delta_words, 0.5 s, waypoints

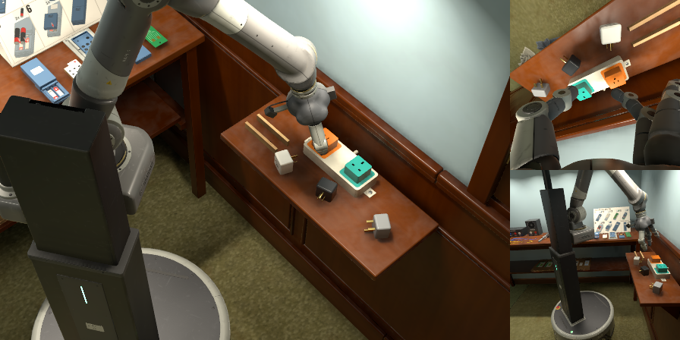R 167 1489 1236, 24 97 6, -16 -2 99, 59, tips 0 -42 175, 30 122 159, 0 40 178, -30 125 157. Base. Camera 1652, 1 80 60, 100 -1 0

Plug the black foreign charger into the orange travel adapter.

R left 4 up 5 near 23 tipnear 1 cw 39 tipright 4 open 1t500500500i500503497m500500500r500500501 B500500500
